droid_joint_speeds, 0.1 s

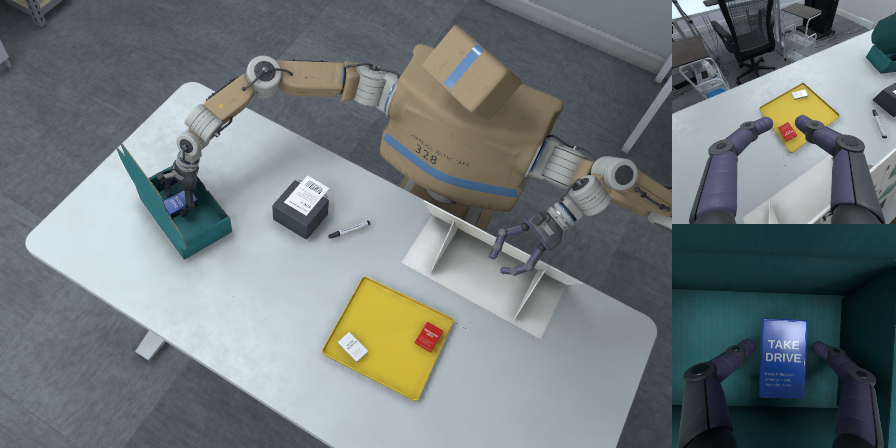R joints 118 59 -130 55 -58 12 -155, 499 -644 26, 34 -16 -93, -43 -90 0, 64, tips 0 -41 146, 0 40 147. L joints 144 63 -82 130 -70 14 -130, 417 225 332, 68 -45 -57, -55 -83 0, 25, tips 0 21 146, 0 -20 146. Torso joints 312. Base. Camera 1235 162 1602, -48 -20 -85, -47 88 5

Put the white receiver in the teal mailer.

[0.30, -0.05, -0.03, -0.05, -0.29, 0.05, -0.11, 0.56, 0.000, 0.010, 0.005, 0.000, -0.014, 0.000, 0.00, 0.00, 0.00, 0.00, 0.00, 0.00, 0.00, 0.80, 0.000, 0.000, 0.000, 0.000, 0.000, 0.000, 0.000, 0.000, 0.000, 0.00]
